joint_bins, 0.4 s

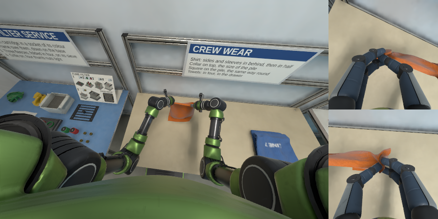R joints 7 2 108 42 -89 71, 578 -201 1094, 54 -1 -84, 11 -99 8, 0, tips 0 -11 145, 12 3 146, -12 1 146. L joints -20 2 108 27 -59 111, 581 20 1108, 54 0 -84, 23 -96 15, 0, tips 0 -4 142, 12 -4 147, -12 4 142. Torso joints 839. Base. Head 6 60. Camera 100 6 1827, 49 5 -87, 10 -100 0

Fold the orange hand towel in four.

126 148 84 128 145 115 0 128 128 128 128 128 128 128 128 128 134 147 86 141 143 109 0 128 128 128 128 128 128 128 128 128 128 128 128 128 128 128
